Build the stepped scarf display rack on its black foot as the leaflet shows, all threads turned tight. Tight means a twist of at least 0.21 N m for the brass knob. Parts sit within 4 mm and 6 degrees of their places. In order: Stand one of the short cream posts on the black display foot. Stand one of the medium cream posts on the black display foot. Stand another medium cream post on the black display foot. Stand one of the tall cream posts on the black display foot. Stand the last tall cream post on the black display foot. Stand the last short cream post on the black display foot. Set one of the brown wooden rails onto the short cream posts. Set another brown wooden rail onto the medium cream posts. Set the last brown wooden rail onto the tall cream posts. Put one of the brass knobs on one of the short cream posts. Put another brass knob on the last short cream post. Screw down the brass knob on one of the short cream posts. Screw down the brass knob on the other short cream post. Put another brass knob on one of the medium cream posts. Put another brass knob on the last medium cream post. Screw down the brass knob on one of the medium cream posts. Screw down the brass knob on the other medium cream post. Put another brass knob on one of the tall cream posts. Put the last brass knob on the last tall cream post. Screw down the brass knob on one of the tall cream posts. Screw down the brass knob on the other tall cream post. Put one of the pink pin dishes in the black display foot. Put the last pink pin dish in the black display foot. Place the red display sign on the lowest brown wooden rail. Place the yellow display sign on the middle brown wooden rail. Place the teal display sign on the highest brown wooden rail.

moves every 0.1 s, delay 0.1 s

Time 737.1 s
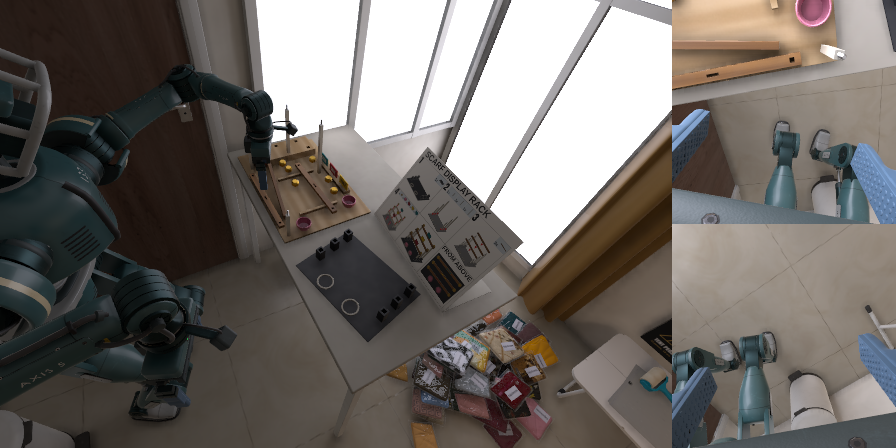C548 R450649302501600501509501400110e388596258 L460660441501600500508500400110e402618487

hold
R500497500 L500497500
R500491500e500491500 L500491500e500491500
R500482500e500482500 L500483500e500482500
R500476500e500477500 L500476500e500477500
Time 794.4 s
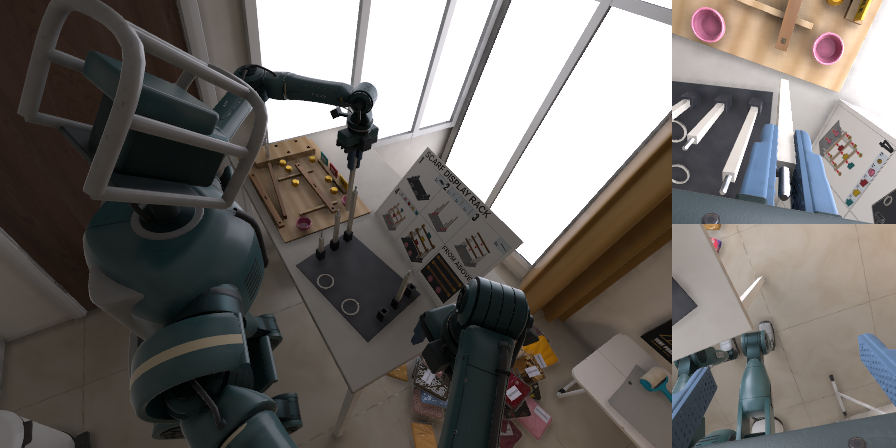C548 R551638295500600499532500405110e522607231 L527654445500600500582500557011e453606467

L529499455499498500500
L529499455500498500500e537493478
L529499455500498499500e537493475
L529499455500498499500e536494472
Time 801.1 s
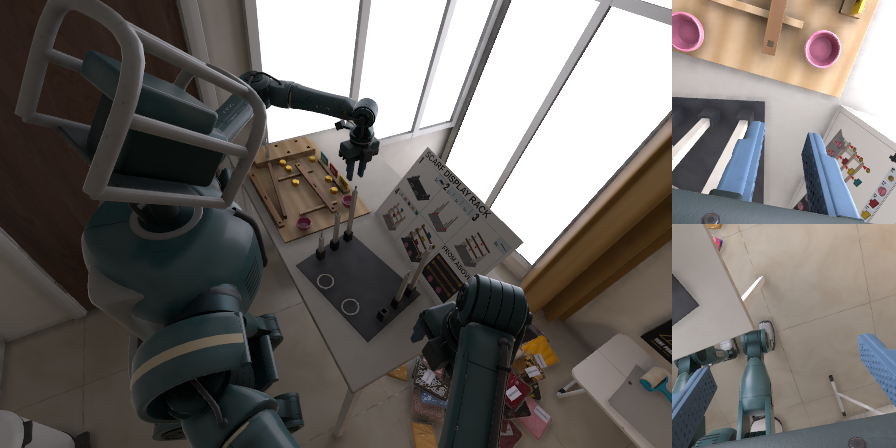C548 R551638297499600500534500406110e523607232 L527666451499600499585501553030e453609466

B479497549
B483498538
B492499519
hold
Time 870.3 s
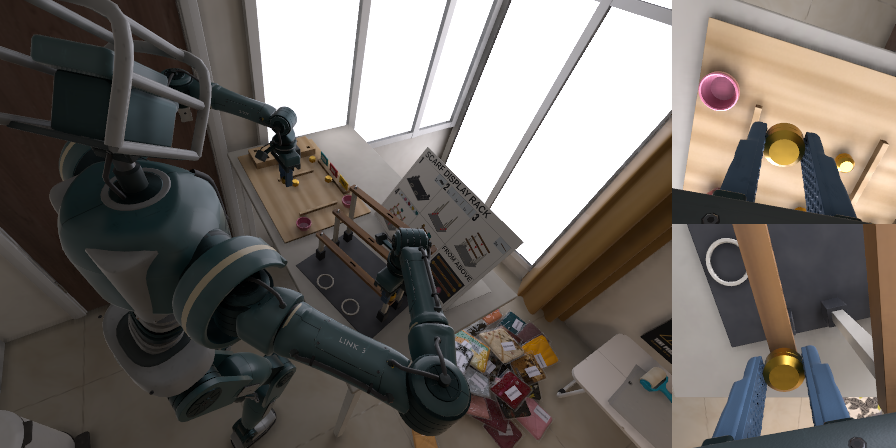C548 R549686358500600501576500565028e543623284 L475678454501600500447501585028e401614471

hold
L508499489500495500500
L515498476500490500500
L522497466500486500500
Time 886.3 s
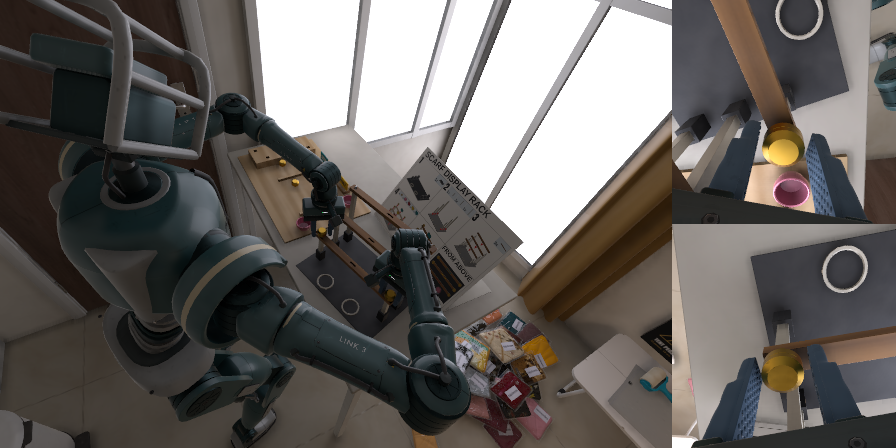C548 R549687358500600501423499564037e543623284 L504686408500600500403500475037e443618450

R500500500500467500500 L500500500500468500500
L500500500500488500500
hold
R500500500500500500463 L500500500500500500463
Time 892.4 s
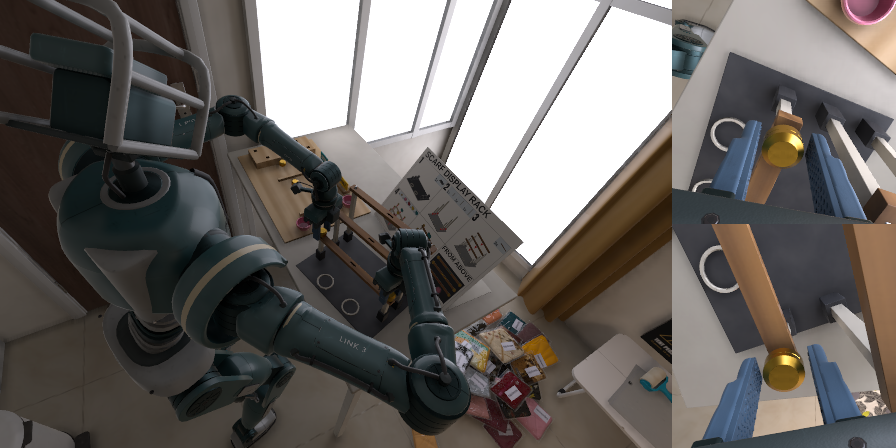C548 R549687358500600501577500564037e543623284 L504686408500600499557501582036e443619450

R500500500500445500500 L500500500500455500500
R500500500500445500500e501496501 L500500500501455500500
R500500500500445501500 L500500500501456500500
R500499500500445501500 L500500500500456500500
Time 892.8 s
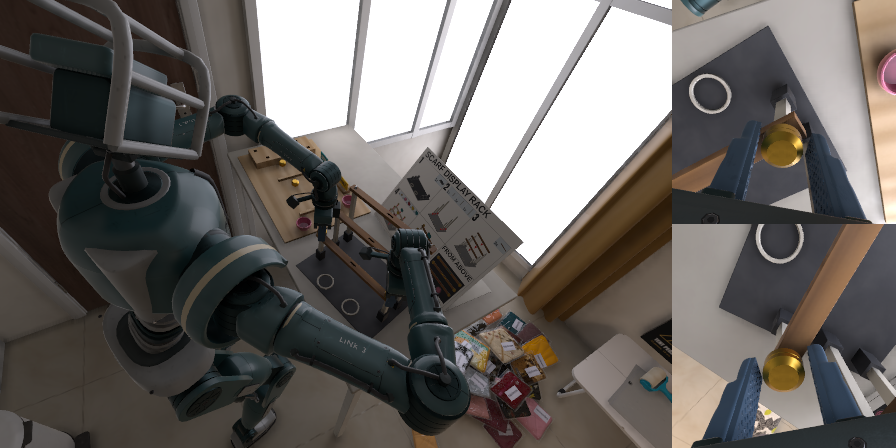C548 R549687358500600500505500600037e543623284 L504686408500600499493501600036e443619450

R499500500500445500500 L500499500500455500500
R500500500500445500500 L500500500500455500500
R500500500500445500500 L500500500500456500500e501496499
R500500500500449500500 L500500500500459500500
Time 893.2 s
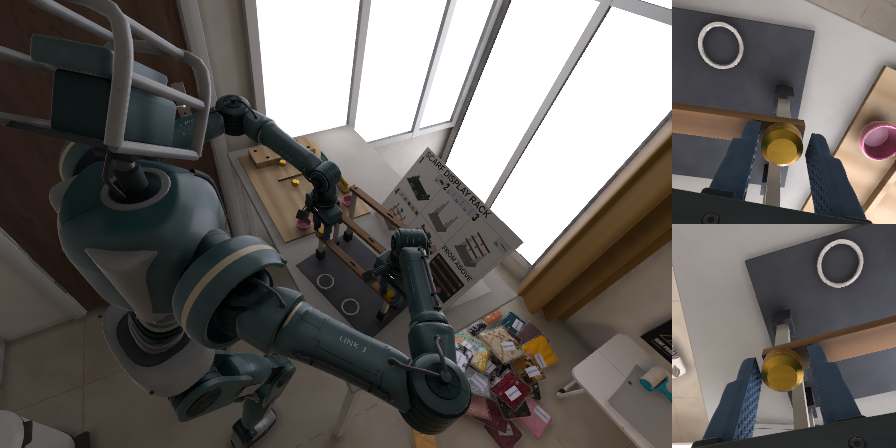C548 R549687358500600500430500572037e543623284 L504686408500600500433501574036e443619450

R500500500500468500500 L500500500500474500500
hold
L500500500
R500500500500500500463 L500500500500500500464
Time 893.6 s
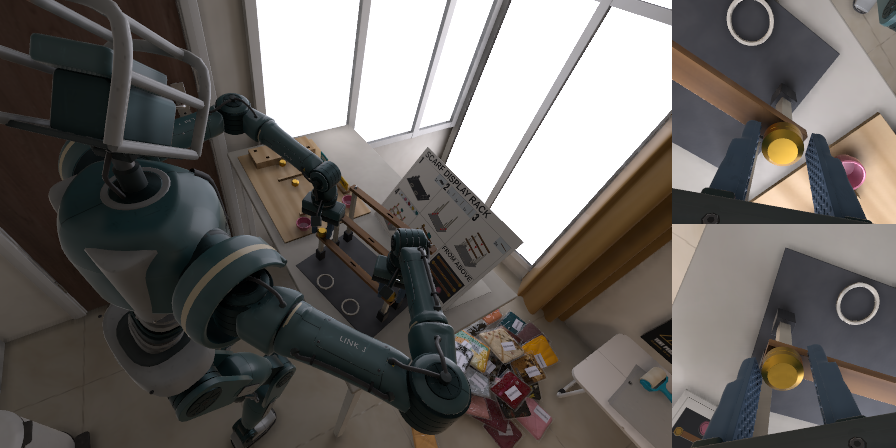C548 R549687358500600500405500530037e543623284 L504686408500600499410501543036e443618450

hold
hold
hold
hold
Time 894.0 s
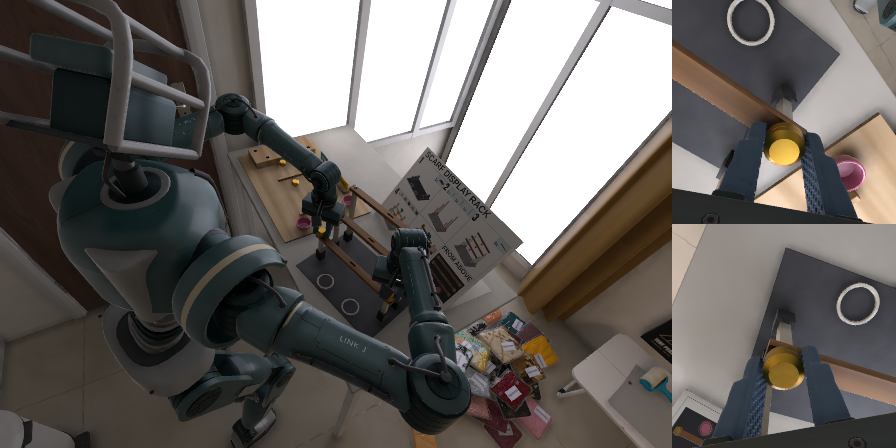C548 R549687358500600500405500530029e543623284 L504686408500600499409501542028e443618450

hold
R500500500500523500500 L500500500500517500500
R500500500500545500500 L500500500500534500500
R500500500500554500500 L500500500500540500500
R500500500500554500500e500499499 L500500500500540500500
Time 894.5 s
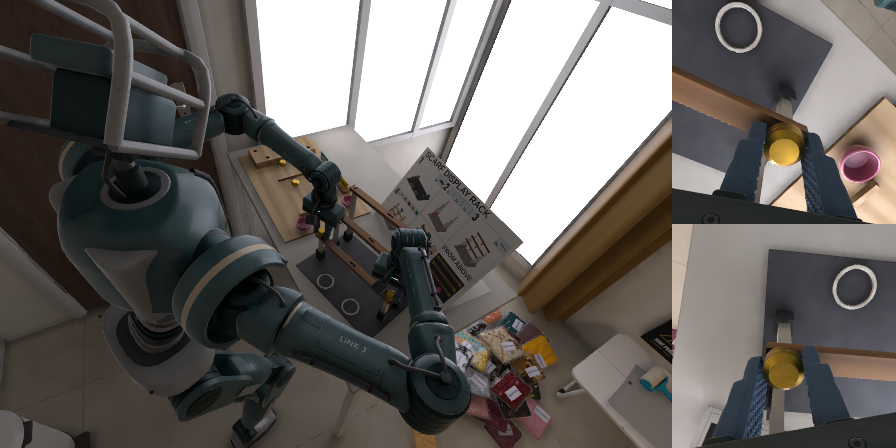C548 R549687358500600500419500559028e543623284 L505686408500600499423501563028e443618450

R500500500500554500500 L500500500500540500500
R499500500500554500500 L500500500500540500500
R499500500500554500500 L500500500500540500500
R499500500500554500500e501498502 L500500500500540500500
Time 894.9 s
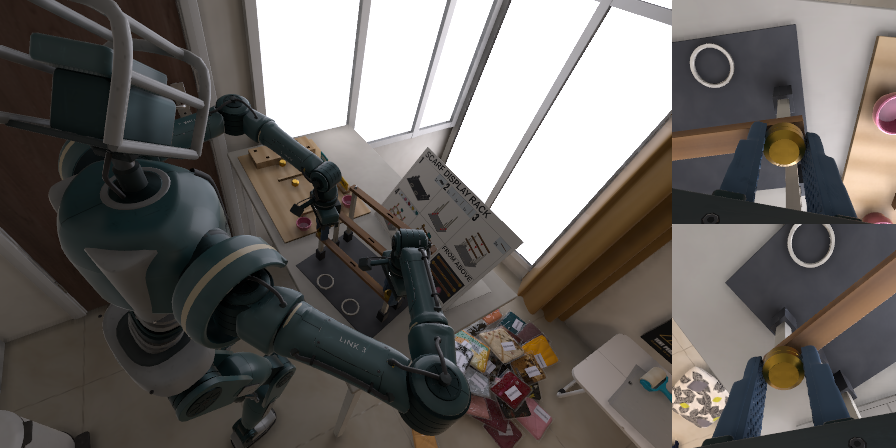C548 R549687358500600501487499599028e543623284 L505686408500600500472501596028e443618450

R500500500500554500500 L500500500500540500500
R500500500500554500500 L500500500500540500500
R500500500500554500500 L500500500500540500500
R499500500500554500500 L499500500500540500500
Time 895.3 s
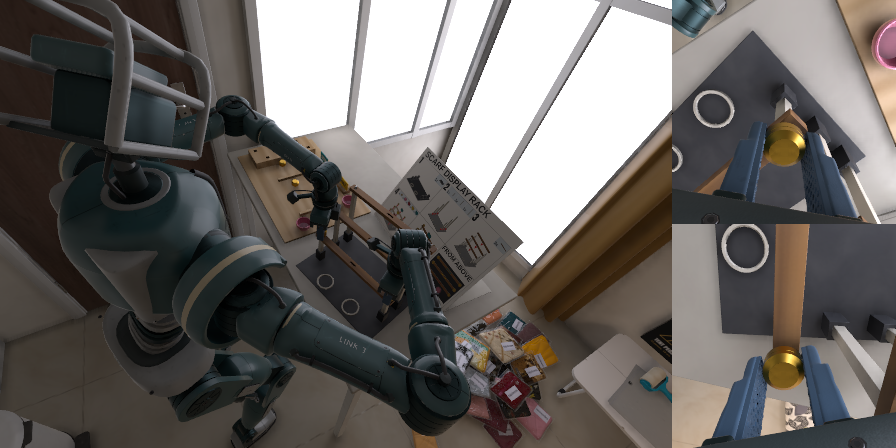C548 R549687358500600501563499578028e543623284 L505686408500600500531500595028e443619450

R499500500500554500500 L499500500500540500500
R500500500500555501500 L500500500500541500500
R500500500500555501500e501497502 L500499501500541501500
R499500500500554500500 L500499501500540501500
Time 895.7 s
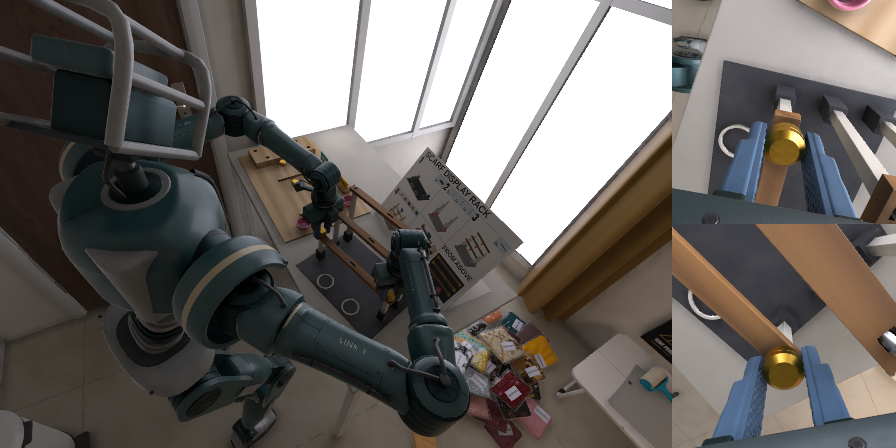C548 R549687358500600501600500508028e542624284 L505686408501600500580500560028e443619450

R499500500500554500500 L500500500500540500500
R500500500500554501500 L500500500500540500500
R500500500500555501500 L500500500500540500500
R499500501500554500500 L500499500500540500500
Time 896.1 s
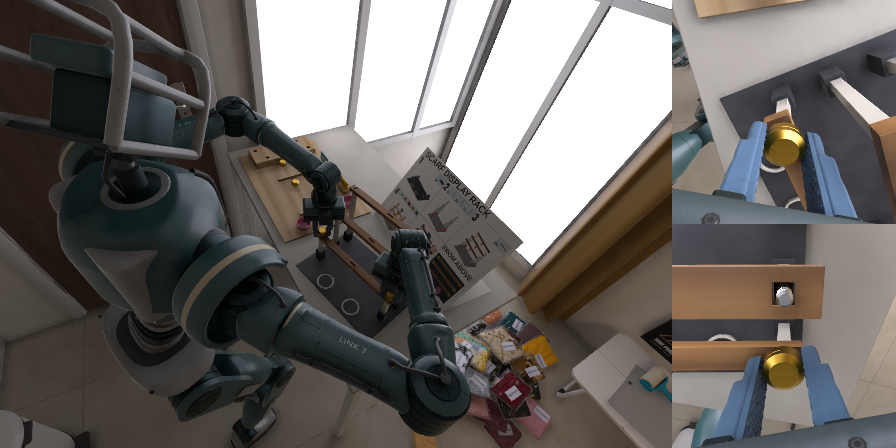C548 R549687358500600501574500433028e543623284 L505686408500600500600500504028e443620450

R499500500500554500500 L499499500500540500500
R500500500500550500500 L500499500500537500500
R500500500500532500500 L500499500500524501500
hold
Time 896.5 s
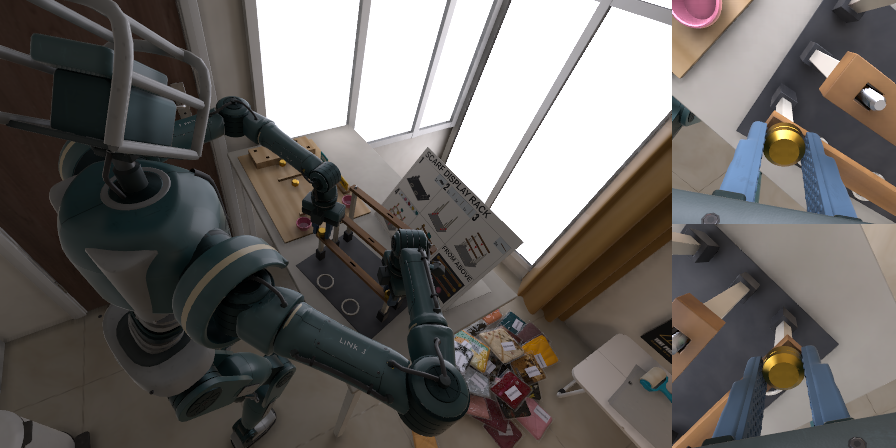C548 R549687358500600501505501400028e543624284 L505686408501600500586499449028e443620450

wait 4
L499499500
hold
hold
R500500500500514500500e501496502 L499499500499514500500
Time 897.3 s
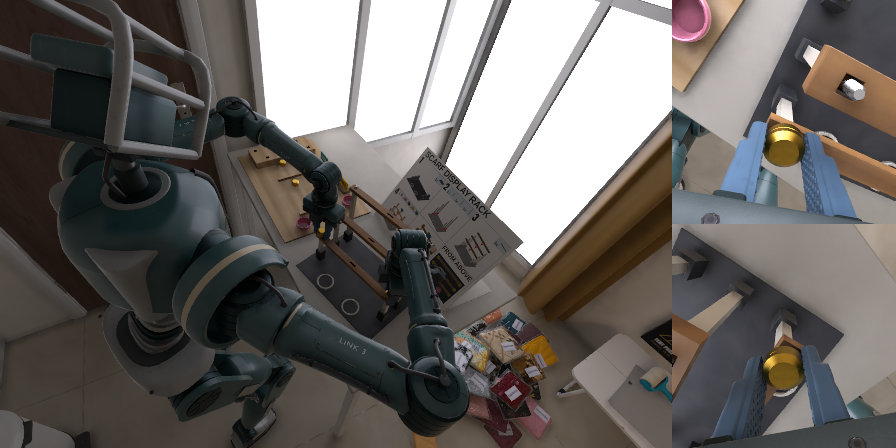C548 R549687358500600501495501400028e542624284 L505686408500600500582500442028e443620450

R500500500500526500500 L499499500499525500500
R500500500500520500500 L499499500500519500500
hold
hold
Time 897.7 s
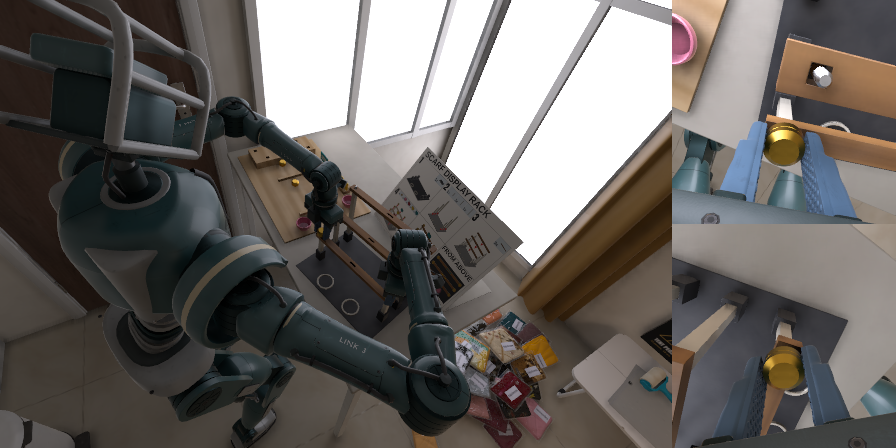C548 R549687358500600501471501404028e543623284 L504686408500600499566499425028e442620450

R500500501500524500500 L500499500500525500500
R500500501500547500500 L500499500500548500500
R500500500500555500500 L499499500500556500500
R499500500500552500514 L499499500500553500510
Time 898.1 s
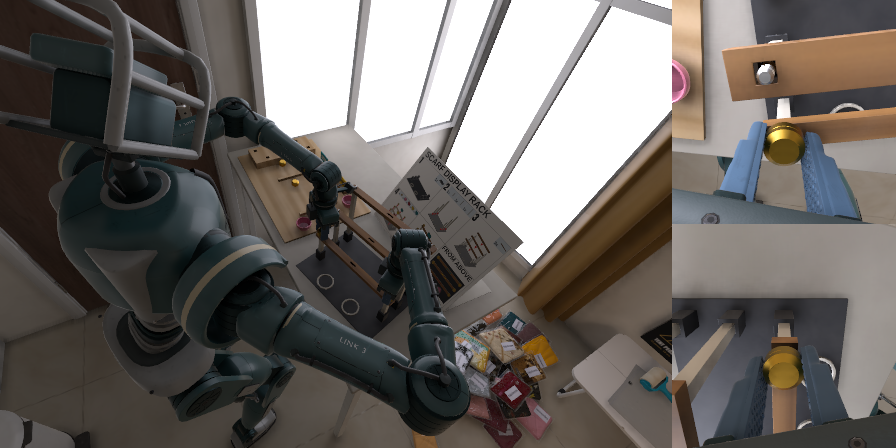C548 R549687358500600501434500425027e543623284 L504686408500600499529499404029e443620450

R500500500500535500500 L500499500500535500508
L500500500500513500500
hold
R500497500 L500498500
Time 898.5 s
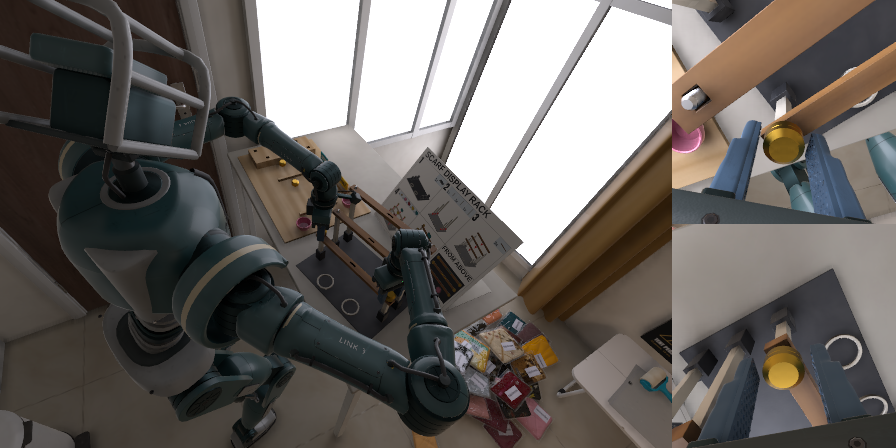C548 R549687358500600501409500458041e543624284 L504686408500600500488500401036e443620450

R500486500 L500486501500499500500
R500473500500499500500 L499473503500497500500
R500464502500494500500 L497475509500491500500
R502463504499489500500 L495485517500484500500
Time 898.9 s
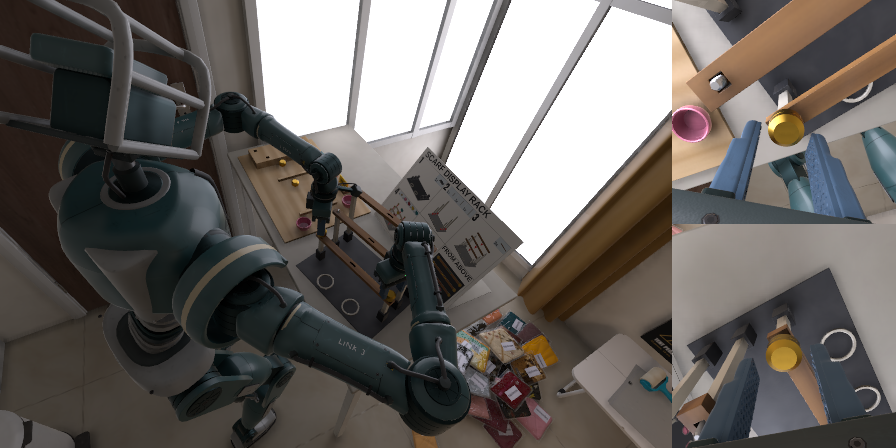C548 R549679358500600501410500456041e542623283 L504678409500600500491500400036e442617450

R503471505499485500500 L494495520500481500500
R503481506500483500500e504493506 L493501520500481500500
R503486505500483500500 L493505519500481500500
R503488505500482500500 L494507520500481500500
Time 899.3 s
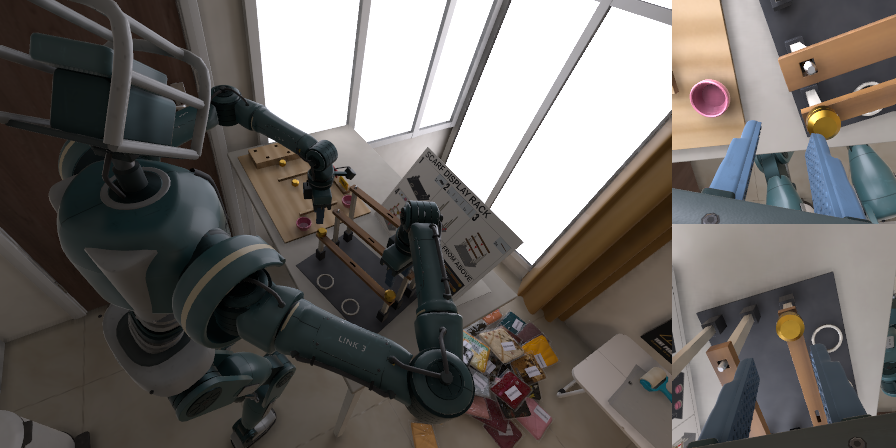C548 R550668361500600501422500437041e544620286 L501677417500600500519500402036e437615455

R503488506500482500500 L494509520500481500500
R503488506500482500500 L493510519500481500500
R503488506500482500500 L493510519500481500500e488500508
R503488506500483500500 L493510519500482500500
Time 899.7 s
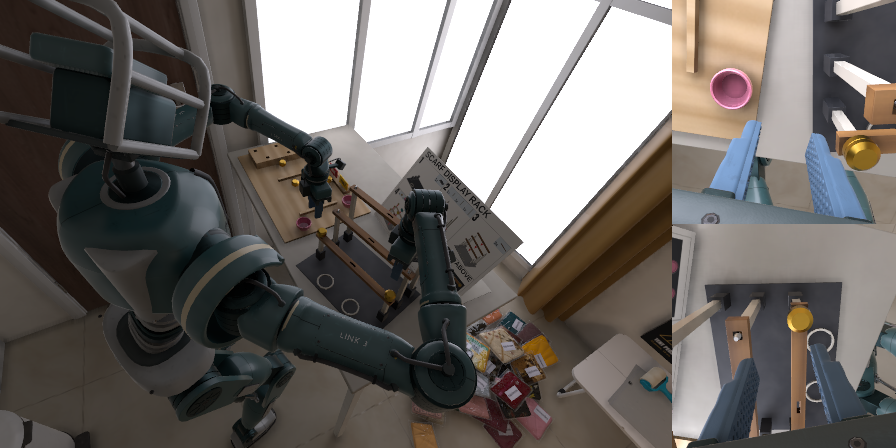C548 R552662363500600501443500418041e545619289 L498681426500600500546499411036e432617459

R503488506500483500500 L495509517500484500500
R503488505500482500500 L495508514500487500500
R503488505500482500500 L497505508500493500500
R503488505500483500500e502493508
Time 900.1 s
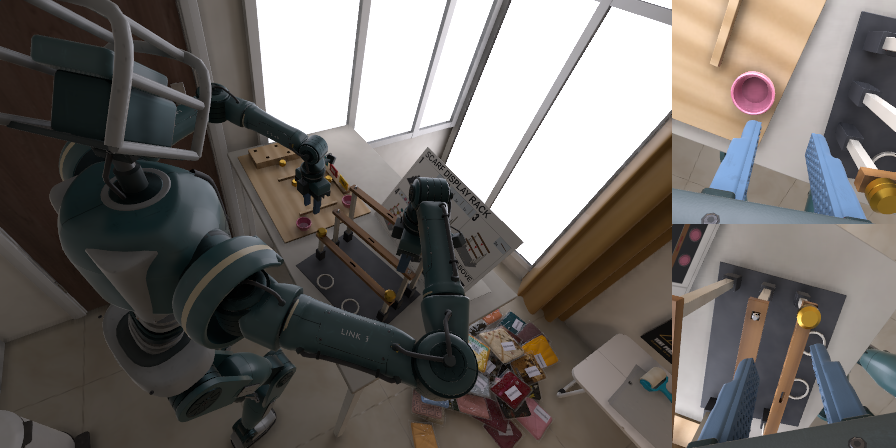C548 R553657365500600501466501406041e546618292 L496684433501600499565499424036e427617461

R503488506500483500500
R503488506500482500500 L500500500500500500500
R503488506500482500500
R503488505500483500500
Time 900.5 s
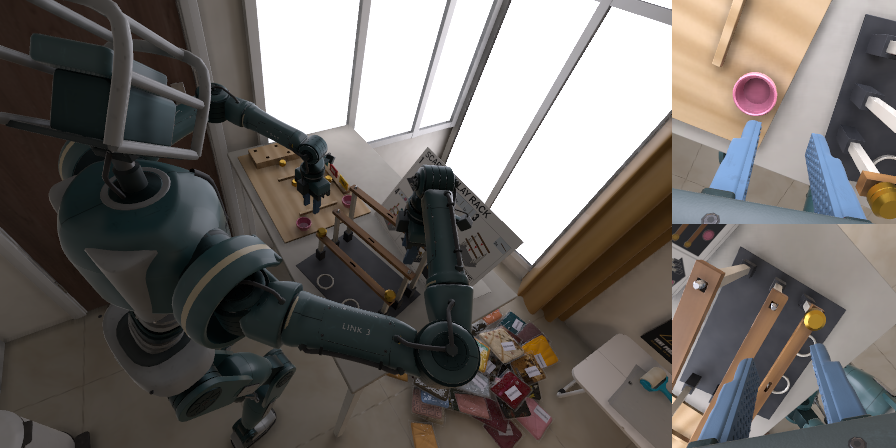C548 R554652368500600501493501400041e547616295 L496685433501600499565499424036e427618462

R503488505500483500500
R503488505499483500500
R502491505500486500500
R502494503500491500500
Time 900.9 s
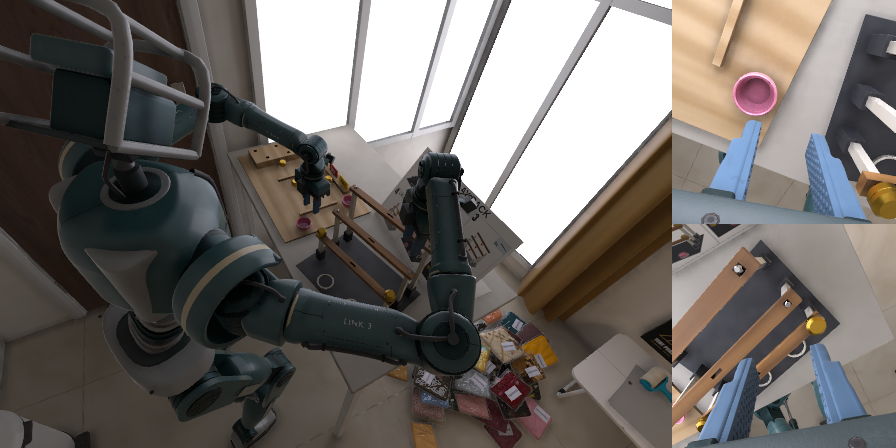C548 R555647370500600500518501402041e548615299 L496685433501600499565499424036e427618462

R501497501500496500500
hold
hold
B501500501
B503501506
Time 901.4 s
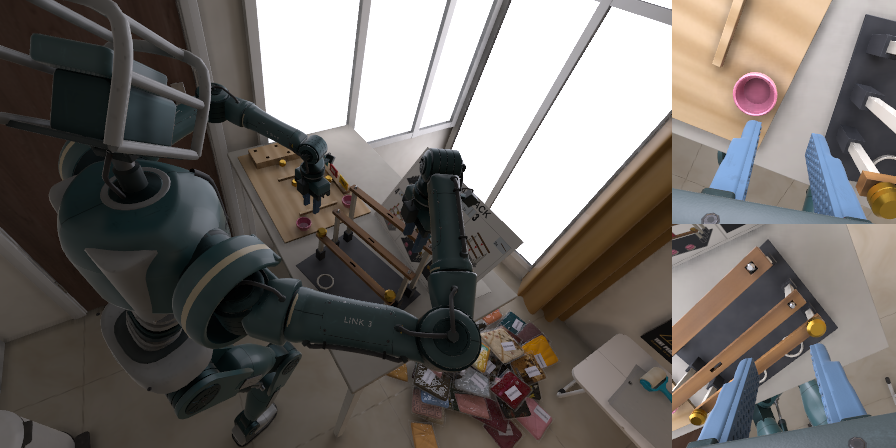C548 R556645371500600501524501403041e548614300 L496684433501600499565499424036e427618462

B506504517
B510506530
L500501501 B515508542
B519511551
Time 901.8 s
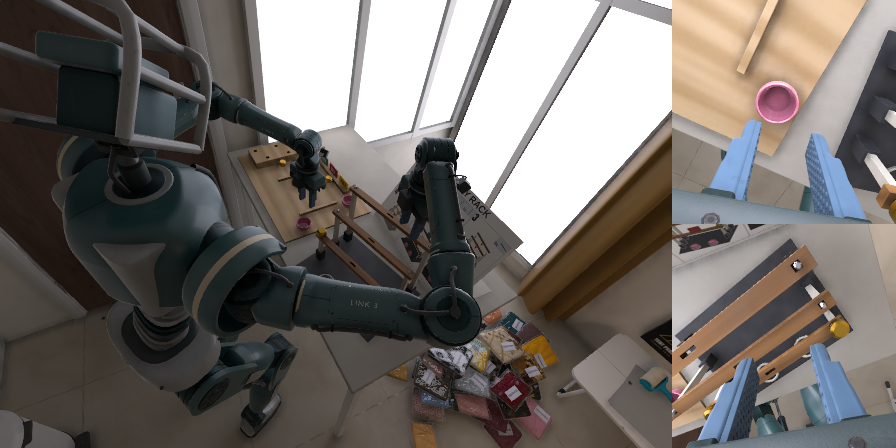C548 R555645383499600501530501405041e551614309 L491684441501600500570499428036e422618464

B522513560
B524514568
B525515573
B526516576
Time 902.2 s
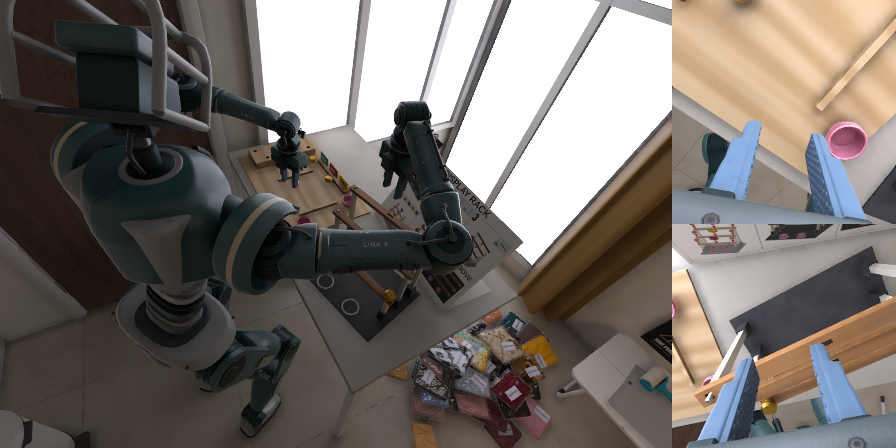C548 R547646418499600501547501412041e557614343 L474685464501600500582499443036e403618473

B527517577
B527517576
B526516573
B524514568
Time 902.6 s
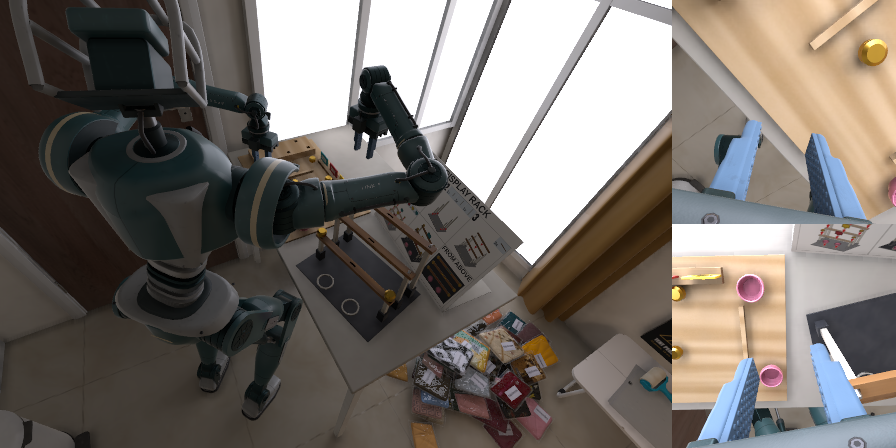C548 R530646459499600500566501425041e557614387 L448685486501600500593499463036e377618479

B521512560
B518511552
B514508541
B510506529
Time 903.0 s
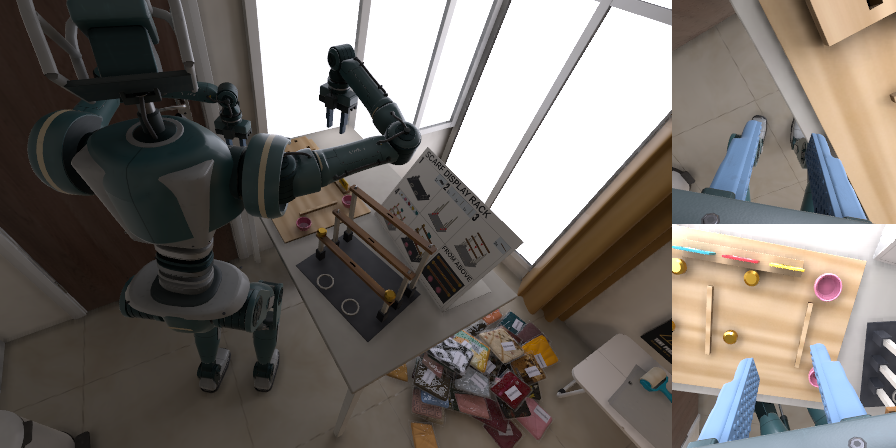C548 R510646486499600500578501438041e548614422 L425685499501600500598499480036e355618479

B506503518
hold
hold
hold
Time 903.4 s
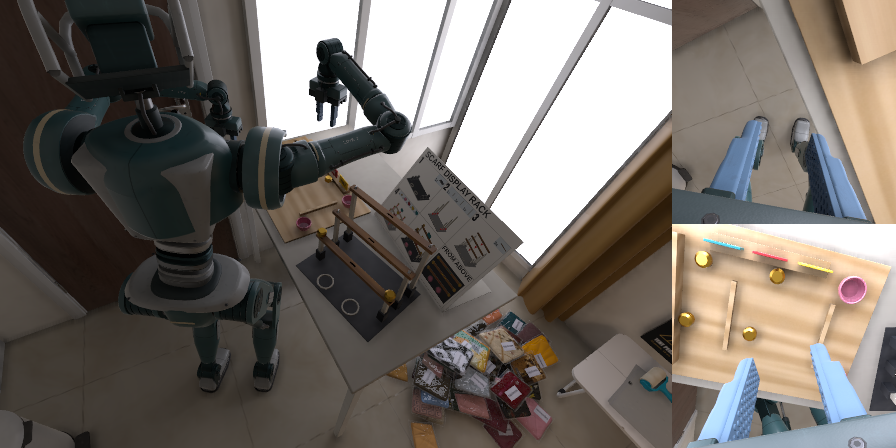C548 R505646492499600500581501441041e545614433 L419685501501600500599499484036e348618478

hold
hold
R499506505500495500500
R498513509500489500500
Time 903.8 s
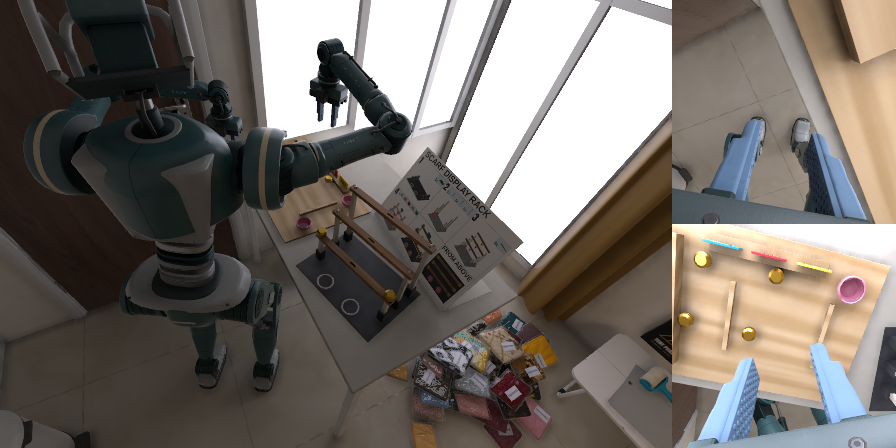C548 R505646492499600500581501442041e545614433 L419685501501600500599499484036e348618478

R496518513500484500500
R496519516500481500500
R496521516500481500500
R496521516500481500500
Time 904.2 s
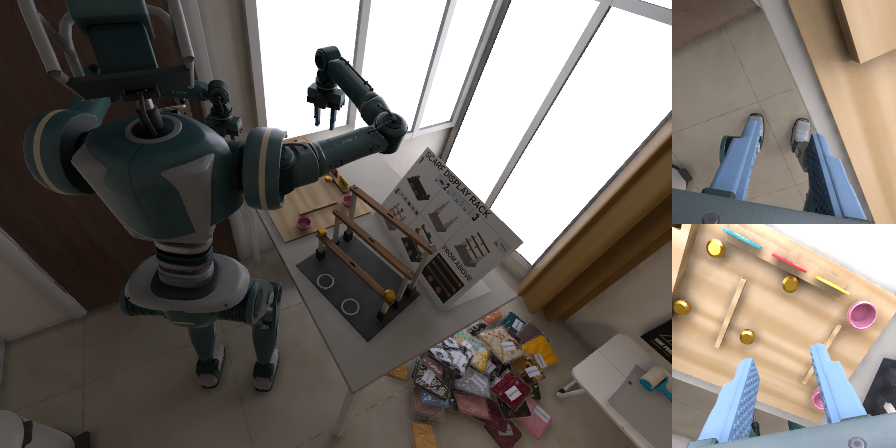C548 R503653498499600500593501464041e543616436 L419685501501600500599499484036e348618478

R496521516500480500500
R495521516501481500500
R495521516501481500500
R496521516500481500500
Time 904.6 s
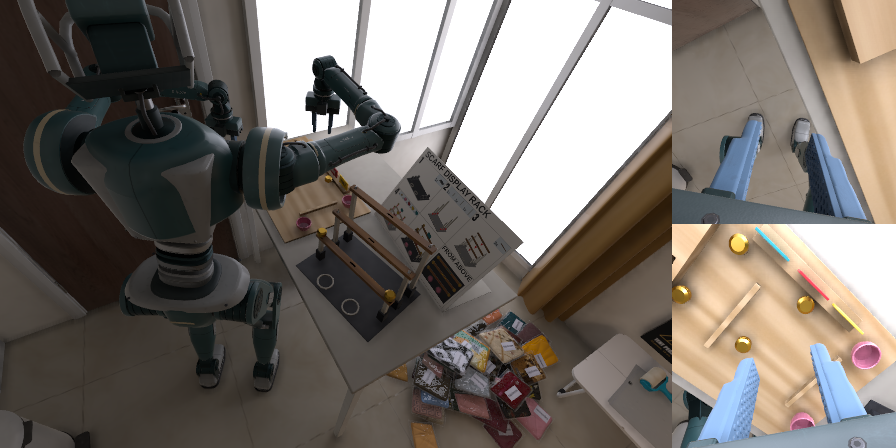C548 R501663505499600500600501492041e540620441 L419685501501600500599499484036e348618478

R496520517500481500500
R496521516500481500500
R496521516501481500500e491505511
R495521516500481501500e491503510
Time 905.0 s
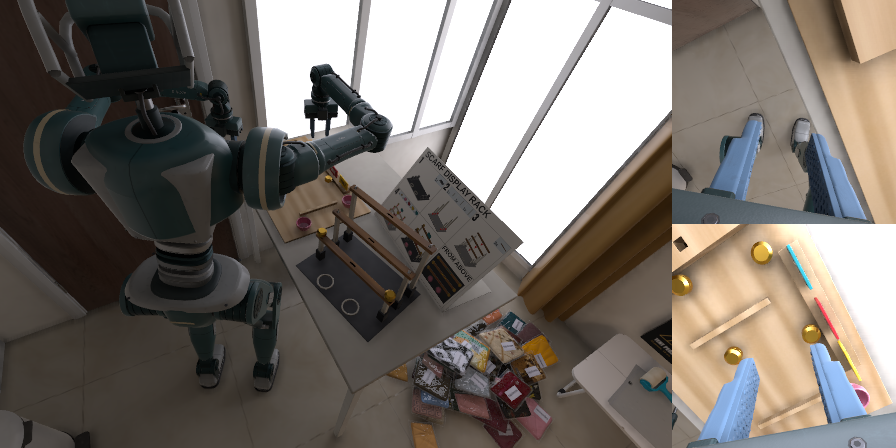C548 R499672512499600500598501521041e536623446 L419685501501600500599499484036e348618478

R495520516500481500500
R496520516501481500500
R496521516501480500500
R496521516500480500500
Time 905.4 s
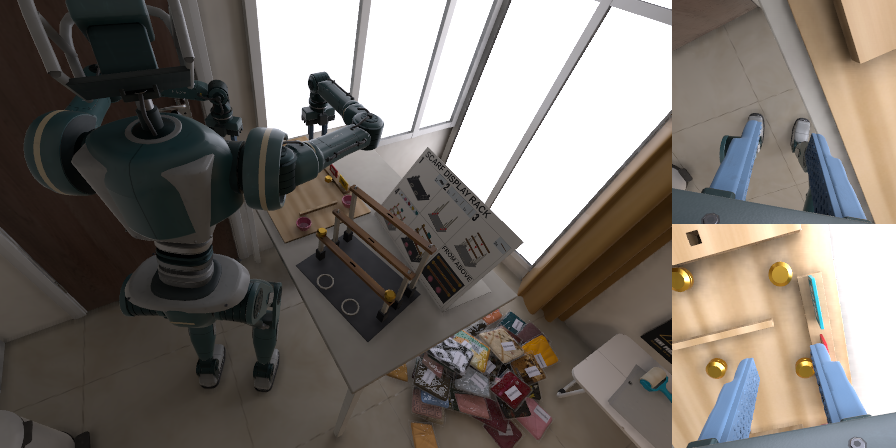C548 R498681519499600500588501548041e531625451 L419685501501600500599499484036e348618478

R495522516500481500500
R495523516500481500500
R496525516501481500500
R496526516501482500500
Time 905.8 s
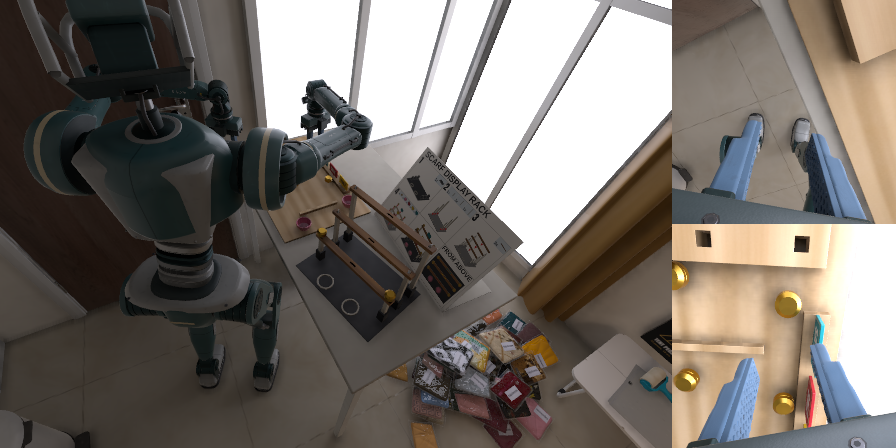C548 R495691526499600500570501572041e525630457 L419685501501600500599499484036e348618478

R497528513500485500500
R497527510500488500500
R499517505
R500505501501498500500
